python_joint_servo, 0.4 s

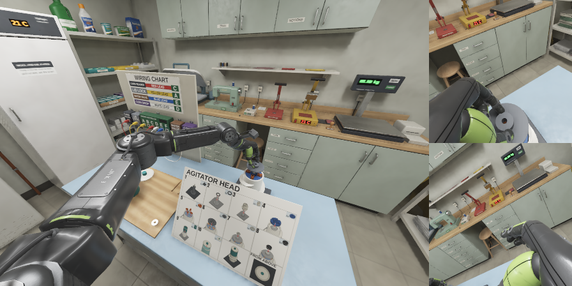R joints 65 104 -47 113 -57 36 -122, 442 -366 470, 40 83 -38, 90 -44 -4, 96, tips 15 -12 123, 21 106 124, 4 106 125, -13 107 122, -28 104 102. L joints 89 33 -92 74 92 -43 35, 633 73 233, -9 -42 -90, -97 24 -2, 16, tips 15 -25 124, 15 -66 125, 7 -44 66, -10 -42 59, -21 -40 53. Torso joints 459. Base. Camera 104 35 650, 77 35 -53, 41 -91 0
right.servo_j([1.141, 1.823, -0.819, 1.980, -0.998, 0.630, -2.129])
right.gripper.move(0.096)
right.move_thumb(0.015, -0.012, 0.123)
right.move_index(0.021, 0.106, 0.124)
right.move_middle(0.004, 0.106, 0.125)
right.move_ring(-0.013, 0.107, 0.122)
right.move_little(-0.028, 0.104, 0.102)
left.servo_j([1.562, 0.571, -1.607, 1.297, 1.602, -0.747, 0.619])
left.gripper.move(0.016)
left.move_thumb(0.015, -0.025, 0.124)
left.move_index(0.015, -0.066, 0.125)
left.move_middle(0.007, -0.044, 0.066)
left.move_ring(-0.010, -0.042, 0.059)
left.move_little(-0.021, -0.040, 0.053)
torso.move(0.459)
base.move(0.000, 0.000, 0.000)

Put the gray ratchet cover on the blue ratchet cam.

left.servo_j([1.545, 0.571, -1.609, 1.296, 1.593, -0.733, 0.618])
left.gripper.move(0.000)
left.move_thumb(0.015, -0.029, 0.123)
left.move_index(0.015, -0.062, 0.124)
left.move_middle(0.007, -0.045, 0.067)
left.move_ring(-0.010, -0.042, 0.058)
left.move_little(-0.021, -0.041, 0.053)
